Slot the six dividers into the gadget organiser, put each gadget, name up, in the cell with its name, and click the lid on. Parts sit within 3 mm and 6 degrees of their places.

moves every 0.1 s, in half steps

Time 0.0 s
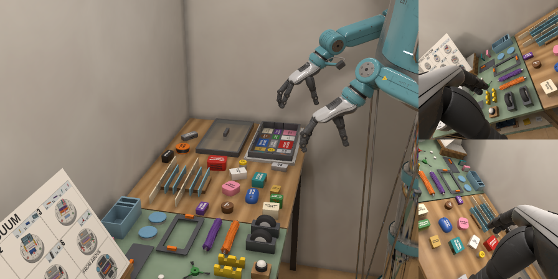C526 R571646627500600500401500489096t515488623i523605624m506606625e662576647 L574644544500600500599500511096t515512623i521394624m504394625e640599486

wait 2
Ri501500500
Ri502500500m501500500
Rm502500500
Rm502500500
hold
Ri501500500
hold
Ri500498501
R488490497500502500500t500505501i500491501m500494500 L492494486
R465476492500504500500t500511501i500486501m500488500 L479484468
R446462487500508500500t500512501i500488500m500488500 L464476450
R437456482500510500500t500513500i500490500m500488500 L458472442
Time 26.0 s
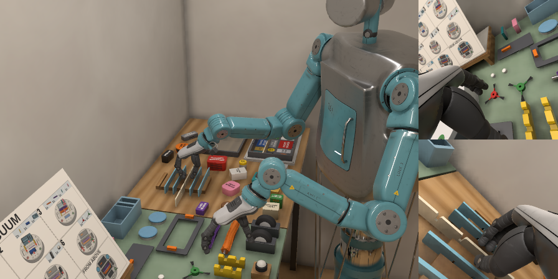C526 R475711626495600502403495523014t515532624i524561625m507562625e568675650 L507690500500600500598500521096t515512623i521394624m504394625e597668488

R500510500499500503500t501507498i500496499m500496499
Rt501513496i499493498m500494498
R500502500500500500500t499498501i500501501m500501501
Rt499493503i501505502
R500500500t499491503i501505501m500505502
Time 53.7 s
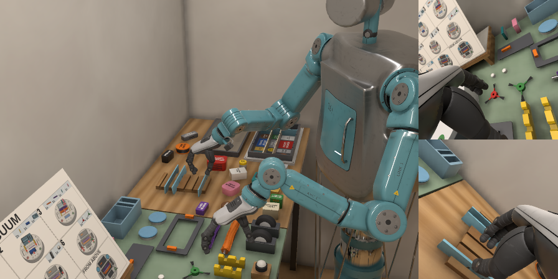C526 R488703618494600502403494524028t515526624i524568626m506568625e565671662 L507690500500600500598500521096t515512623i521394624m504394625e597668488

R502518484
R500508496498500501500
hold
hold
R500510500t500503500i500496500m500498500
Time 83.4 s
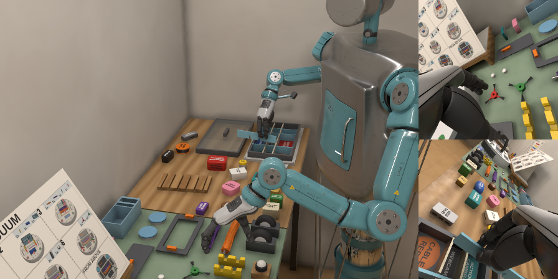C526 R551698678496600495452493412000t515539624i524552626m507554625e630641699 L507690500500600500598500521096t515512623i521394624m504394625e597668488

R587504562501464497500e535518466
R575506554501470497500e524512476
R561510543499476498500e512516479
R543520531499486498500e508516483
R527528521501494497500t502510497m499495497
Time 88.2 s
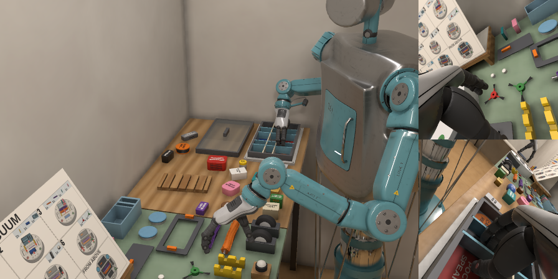C526 R569714690500600494466494406031t515522625i524572625m506565624e635650690 L507690500500600500598500521096t515512623i521394624m504394625e597668488

Rm501514502
Rm501515503
R498486490m501515503
R498460486m501516503
R495446469502500499500
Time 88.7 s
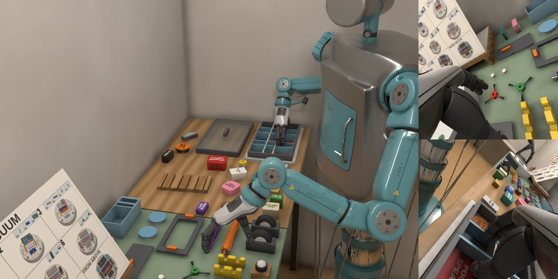C526 R568710689499600494466494406038t515521625i524572625m507578626e636649690 L507690500500600500598500521096t515512623i521394624m504394625e597668488

R489448448504502498500m500501501
R487464423504504498500m499493499
R482478403504504500500m499491499
R480490393503504501500
R479500391503504501500
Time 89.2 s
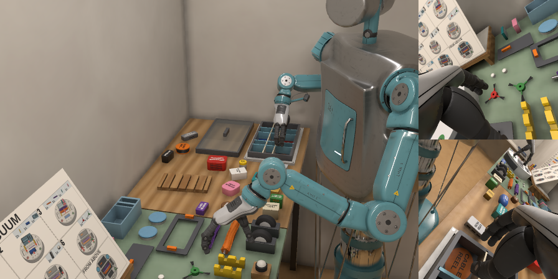C526 R564702668500600498463498407036t515521625i524572625m506573625e640649686 L507690500500600500598500521096t515512623i521394624m504394625e597668488

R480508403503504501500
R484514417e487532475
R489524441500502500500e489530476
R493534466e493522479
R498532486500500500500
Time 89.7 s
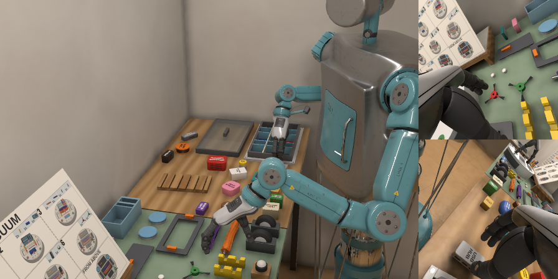C526 R560707650500600500461500408036t515521625i524572625m506573625e637656681 L507690500500600500598500521096t515512623i521394624m504394625e597668488

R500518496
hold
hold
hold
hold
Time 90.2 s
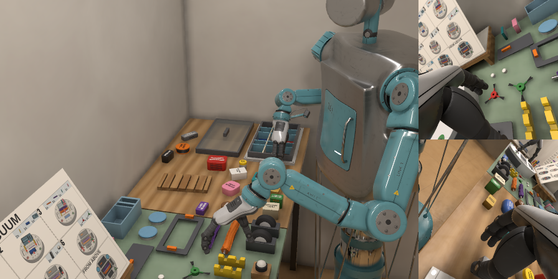C526 R560709649500600500461500408036t515521625i524572625m506573625e637657680 L507690500500600500598500521096t515512623i521394624m504394625e597668488

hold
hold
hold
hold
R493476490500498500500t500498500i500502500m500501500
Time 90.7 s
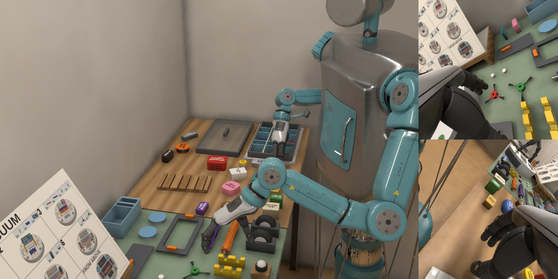C526 R560709649500600500461500408036t515521625i524572625m506573625e637657680 L507690500500600500598500521096t515512623i521394624m504394625e597668488

R483456477500494500500t500493500i500507500m500507500
R464460455500486500500t500488500i500512500m500512500
R449478435500482500500
R437490419500478500500e388554500
R432496412500476500500e374554484
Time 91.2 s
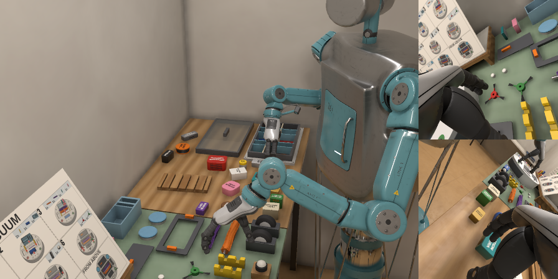C526 R550702636500600500473500404059t515510625i524584625m506584625e619665683 L507690500500600500598500521096t515512623i521394624m504394625e597668488

R430498409500474500500e370548471
R430500409498474501500e374538458
R429500407498474501500e379530445
R429498407498474501500e383522436
R429498407498474501500e389512429
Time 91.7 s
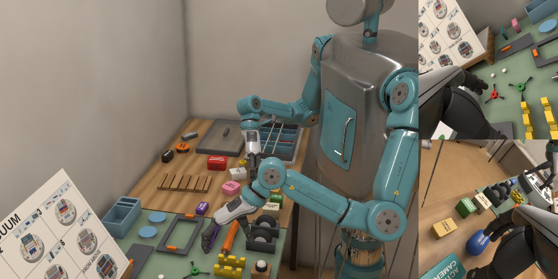C526 R532702612500600501497501400060t515509625i524584625m506585625e586674671 L507690500500600500598500521096t515512623i521394624m504394625e597668488

R430498409498474501500e396502424
R430498409498476501500
R432500412498476501500
R440506422499478503500
R451512436499484503500
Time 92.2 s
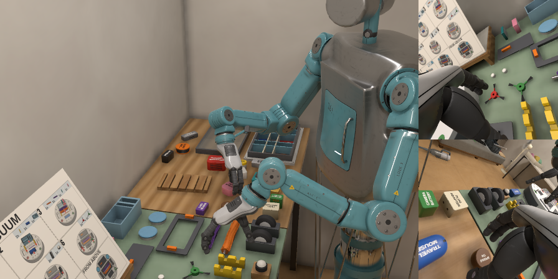C526 R514702589500600500520500402060t515509625i524584625m506585625e560671652 L507690500500600500598500521096t515512623i521394624m504394625e597668488

R468526459498490501500
R485536481
R495528494
hold
hold
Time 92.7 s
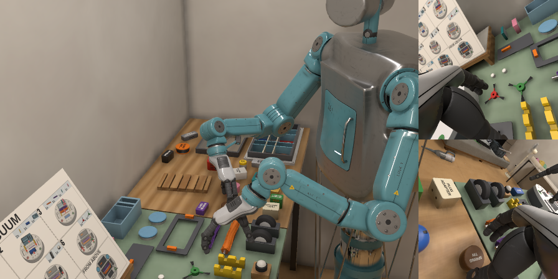C526 R509708583500600500524500403060t515509625i524584625m506585625e557670646 L507690500500600500598500521096t515512623i521394624m504394625e597668488

hold
R498512501t500504500i500497500m500497500
R498524501t500506500i500495500m500495500
R500528500i500495500m500495500
R500528500t500504500i500495500m500495500e495496509
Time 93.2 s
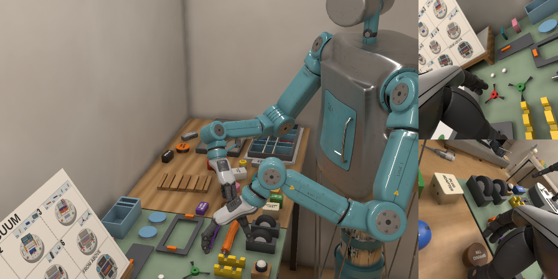C526 R509712583500600500524500403051t515514625i524580625m506580625e557670646 L507690500500600500598500521096t515512623i521394624m504394625e597668488

R500526500t500504500i500495500m500495500e494496511
R498520501501500502500t500504500i500495500m500495500
R498512501t500504500i500495500m500495500
R500504500t500504500i500495500m500495500
Rt500505500i500495500m500495500
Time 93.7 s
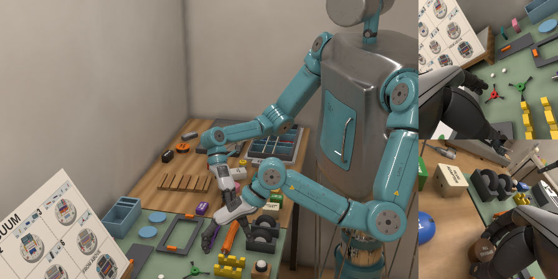C526 R509716583499600500524500403038t515519625i524573625m506573625e557670647 L507690500500600500598500521096t515512623i521394624m504394625e597668488

Rt500505500i500495500m500495500
Rt500502500i500499500m500499500
R500498500t500506499i500498500m500498499
R500484500t501511498i499496499m500496498
R501466502t501512498m500495498
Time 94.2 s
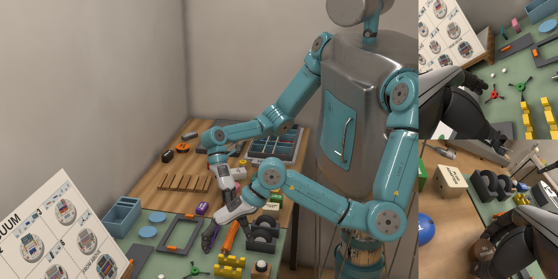C526 R509716583500600500524500403036t515520625i524571626m506571626e556670647 L507690500500600500598500521096t515512623i521394624m504394625e597668488

R500452504500502500500t501512497i499493498m500493498
R501446513500506500500
R506448541499520498500
R511460574499534498500
R515478596500542500500
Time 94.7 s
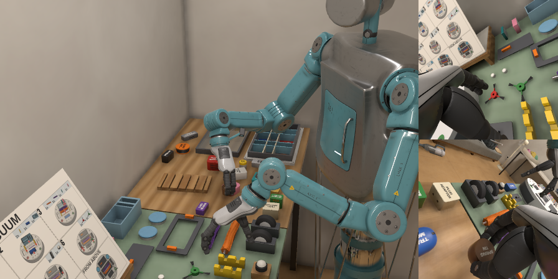C526 R510702591500600500510500401034t515521624i524570625m506570625e560670656 L507690500500600500598500521096t515512623i521394624m504394625e597668488

R517492604500544500500
R519498605499546498500e577508573
R520500607501546497500e582502566
R522502606502544499500e583496561
R522502606502544499500e585490556
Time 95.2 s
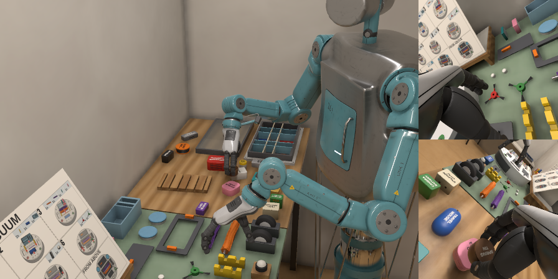C526 R515701619500600500469500405034t515521624i524570625m506570625e580671675 L507690500500600500598500521096t515512623i521394624m504394625e597668488

R525500605500544500500e588488548
R525500605500544500500e590486538
R527500604502544499500e590486529
R529500603502546499500e587484518
R533502602502546499500e587484507
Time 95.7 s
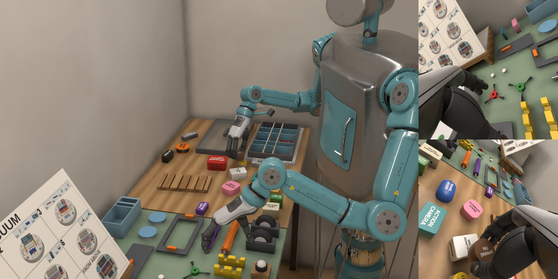C526 R522701647500600500434500425034t515521624i524570625m506570625e604668684 L507690500500600500598500521096t515512623i521394624m504394625e597668488

R534502603502544499500e581486499
R535500603500544500500
R537500602500544500500
R539500601502544499500
R541502600502546499500
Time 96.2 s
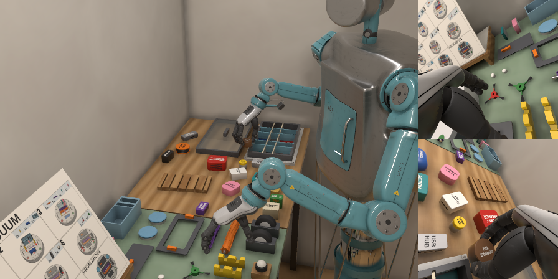C526 R532701674500600499409500458034t515521624i524570625m506570625e623663683 L507690500500600500598500521096t515512623i521394624m504394625e597668488

R541502600502546499500
R543500599502544499500
R545500598502544499500e532498474
R548500597500546500500
R547500595500544500500
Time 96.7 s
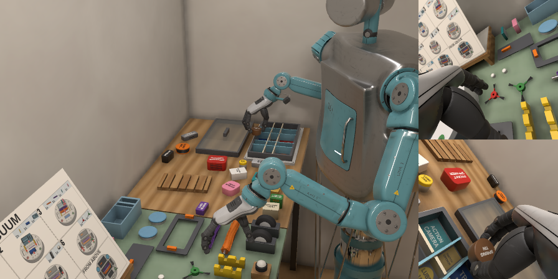C526 R543701698500600500400500494034t515521624i524570625m506570625e633662677 L507690500500600500598500521096t515512623i521394624m504394625e597668488

R546502591502542499500
R540502579502536499500
R533504564502530499500
R525512546502518499500
R517518532
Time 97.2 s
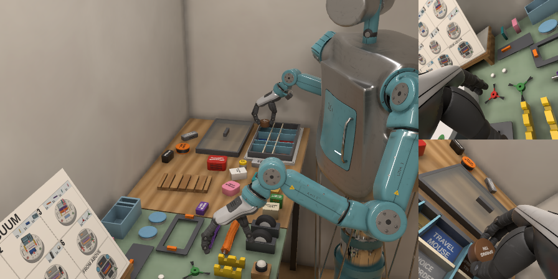C526 R554702720500600500404500528034t515521624i524570625m506570625e636661675 L507690500500600500598500521096t515512623i521394624m504394625e597668488

R510512517
hold
hold
hold
hold
R497508499497500499500
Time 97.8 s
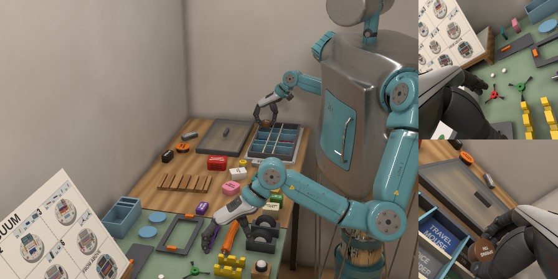C526 R555704722500600500404500528034t515521624i524570625m506570625e636661675 L507690500500600500598500521096t515512623i521394624m504394625e597668488

R496516500495500498500
R496520500
R498518501
R498516501
R500512500
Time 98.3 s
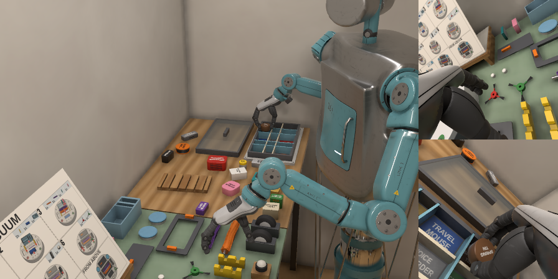C526 R554708722501600498404501528034t515521624i524570625m506570625e635662675 L507690500500600500598500521096t515512623i521394624m504394625e597668488

R500508500
R500502500
hold
hold
Rt500506499i500497499m500497499
Rt500499500i500499500m500499500
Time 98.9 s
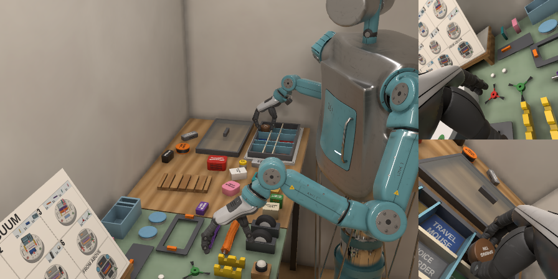C526 R554709722501600498404502528035t515520624i524570625m506571625e635662675 L507690500500600500598500521096t515512623i521394624m504394625e597668488

Ri500501500m500501500
Rt500499500i500502500m500502500
Rt500499500i500503500m500503500
Rt500498500i500503500m500503500
Rt500495500i500507500m500509500
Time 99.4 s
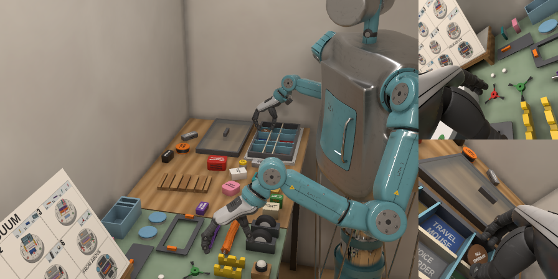C526 R554709722501600498404501528041t515517624i524574625m506574625e635662675 L507690500500600500598500521096t515512623i521394624m504394625e597668488

Rt500496500m500509500
Rm500508500
hold
R494488501500502500500m500501500
R485464500500504500500m500498500
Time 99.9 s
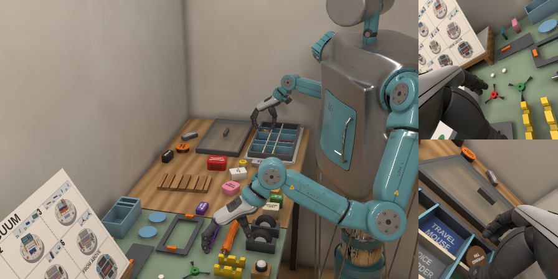C526 R554707722501600498404501529052t515514624i524579625m506582625e634662675 L507690500500600500598500521096t515512623i521394624m504394625e597668488

R461454502500510500500m500497500
R433466502500516500500
R409482502500520500500
R393492502501524502500
R387498503501526502500e396530512
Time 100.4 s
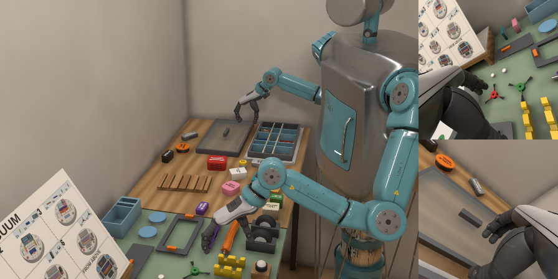C526 R535701722500600498409501542050t515514624i524579625m506580625e620665682 L507690500500600500598500521096t515512623i521394624m504394625e597668488

R387500503503526501500
R387500503502526499500
R387498503502526499500
R385498504503526501500
R385500504503526501500
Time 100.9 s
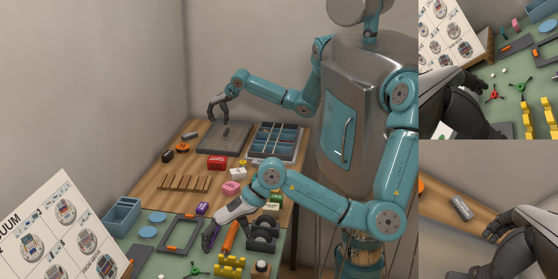C526 R502701724500600499424501565050t515514624i524579625m506580625e590668683 L507690500500600500598500521096t515512623i521394624m504394625e597668488

R387500503501526502500
R387502503501526502500
R397506500503524501500
R412514500503520501500
R438528499501514502500
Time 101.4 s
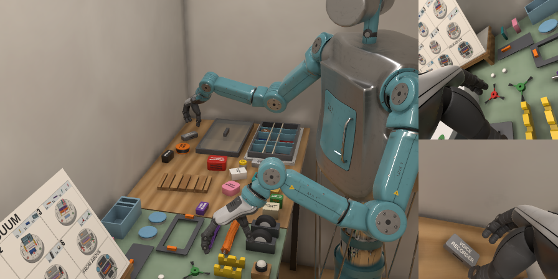C526 R478702725500600500438500579050t515514624i524579625m506580625e561661679 L507690500500600500598500521096t515512623i521394624m504394625e597668488

R467540500
R488538497
R497522497
hold
hold
hold
